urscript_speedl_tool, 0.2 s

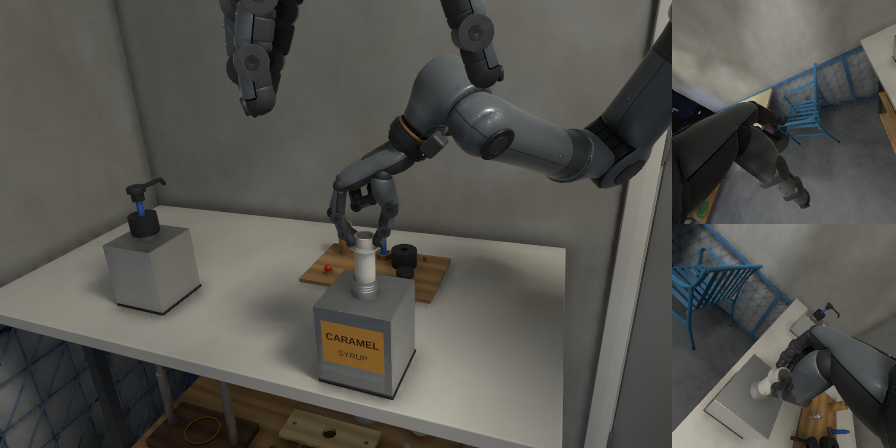R 20 291 639, -3 100 1, -95 -3 31, 21, tips 17 27 123, 25 64 124, 6 65 124, -14 43 57. L 18 32 274, 0 100 0, 99 0 12, 96, tips 17 13 122, 29 -106 123, 6 -107 125, -18 -107 121. Base. Camera 1322, -3 39 92, 100 6 0

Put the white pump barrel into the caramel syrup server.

speedl(in_tool([0.001, -0.001, 0.078, 0.00, 0.00, 0.00]), a=5) # right
rq_move(239) # right
set_thumb([0.000, 0.000, 0.000]) # right
set_index([0.000, 0.000, 0.000]) # right
set_middle([0.000, 0.000, 0.000]) # right
set_ring([0.000, 0.000, 0.000]) # right
speedl(in_tool([0.000, 0.000, 0.000, 0.00, 0.00, 0.00]), a=5) # left
rq_move(0) # left
set_thumb([0.000, 0.000, 0.000]) # left
set_index([0.000, 0.000, 0.000]) # left
set_middle([0.000, 0.000, 0.000]) # left
set_ring([0.000, 0.000, 0.000]) # left
set_base([0.000, 0.000, 0.00])
